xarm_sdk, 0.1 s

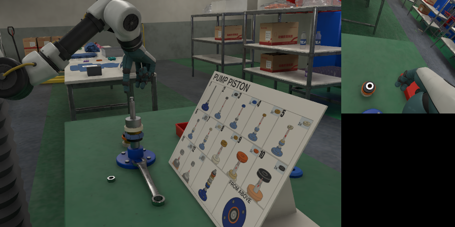R 517 -257 1024, -13 7 -99, 73 68 -4, 62, tips 15 8 124, 24 86 125, 6 85 125, -10 40 66, -21 39 60. Base. Camera 265 -1150 1209, 36 89 -29, 92 -39 -4
arm.set_servo_cartesian([516.6, -257.4, 1024.2, -177.6, -8.1, 132.8])
arm.set_gripper_position(550)
arm.move_thumb(15.0, 8.4, 124.4)
arm.move_index(23.6, 85.6, 125.2)
arm.move_middle(6.3, 85.5, 124.9)
arm.move_ring(-9.8, 40.3, 66.3)
arm.move_little(-20.9, 39.3, 59.6)
base.move(0.0, 0.0, 0.0)

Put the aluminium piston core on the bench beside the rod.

arm.set_servo_cartesian([509.8, -293.3, 998.3, -178.7, -10.7, 141.5])
arm.set_gripper_position(555)
arm.move_thumb(15.2, 7.7, 124.6)
arm.move_index(23.5, 86.2, 125.2)
arm.move_middle(6.2, 85.7, 124.9)
arm.move_ring(-9.8, 40.3, 66.4)
arm.move_little(-20.6, 39.3, 59.7)
base.move(0.0, 0.1, 0.0)
